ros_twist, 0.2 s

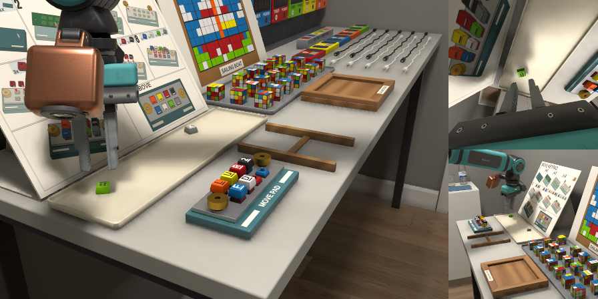R 536 647 53, -18 10 -98, -48 -87 0, 23. Camera 20 819 293, 74 -54 -40, -59 -81 -1

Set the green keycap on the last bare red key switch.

twist: {linear: {x: -0.002, y: 0.004, z: -0.067}, angular: {x: 0.00, y: 0.00, z: 0.00}}
gripper: {position: 0.023}
